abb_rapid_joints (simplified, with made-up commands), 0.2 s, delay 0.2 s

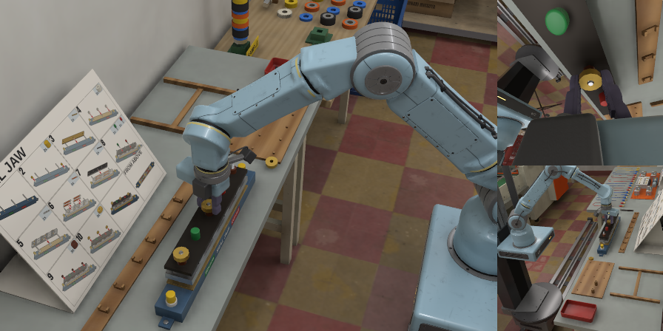R joints -22 40 -8 88 -10 62 -79, 604 168 110, 0 0 -100, 96 -28 0, 27. Torso joints 505. Base. Camera 238 988 1003, 25 -71 -66, -94 -33 0
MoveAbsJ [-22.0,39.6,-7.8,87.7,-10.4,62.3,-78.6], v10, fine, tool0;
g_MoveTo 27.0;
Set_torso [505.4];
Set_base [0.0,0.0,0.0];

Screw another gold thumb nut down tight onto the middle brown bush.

MoveAbsJ [-31.7,42.8,-23.2,84.6,0.8,66.6,-35.2], v400, fine, tool0;
g_MoveTo 17.1;
Set_base [0.0,0.1,0.0];
